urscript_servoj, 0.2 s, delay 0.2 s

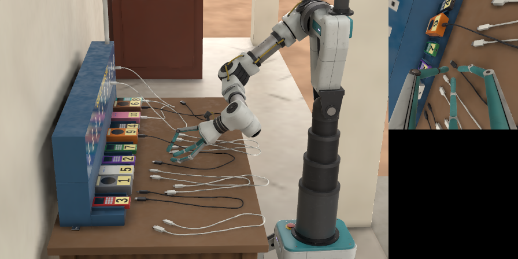R joints 55 -2 -99 89 5 -103 -70, 590 138 46, 76 -23 -61, -58 17 -80, 28, tips 0 -20 199, 18 10 200, -18 10 200. Torso joints 378. Base. Camera 671 2198 1052, -7 -91 -40, -100 7 0
servoj([0.9657, -0.0319, -1.7348, 1.5507, 0.0807, -1.8004, -1.2270])
rq_move(214)
set_thumb([0.000, -0.020, 0.199])
set_index([0.018, 0.010, 0.200])
set_middle([-0.018, 0.010, 0.200])
set_torso([0.378])
set_base([0.000, 0.000, 0.0000])

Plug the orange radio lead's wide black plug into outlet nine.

servoj([0.9786, -0.0283, -1.7194, 1.4756, 0.0962, -1.7407, -1.2313])
rq_move(215)
set_index([0.018, 0.010, 0.199])
set_base([0.000, 0.000, -0.0001])
